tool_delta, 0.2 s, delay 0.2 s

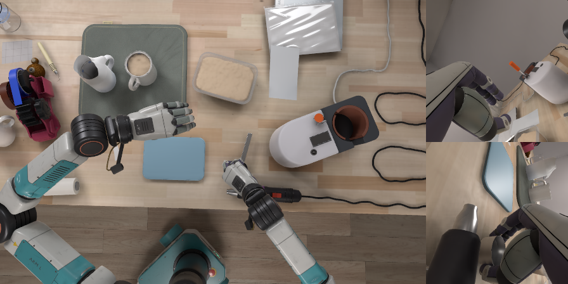R 76 1034 26, 22 88 41, -88 0 47, 39, tips 15 16 122, 24 69 123, 7 70 123, -8 29 71, -16 30 61. L -74 783 129, 55 79 27, -82 58 -3, 26, tips 15 -27 122, 21 -68 123, 4 -68 123, -12 -68 120, -28 -70 108. Camera 1957, 0 99 11, 100 0 0

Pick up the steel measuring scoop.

R495498488499500500485t501519497i499489498m500491498r500499495l500500497 L511486509500500500500t500500500i500500500m500500500r500500500
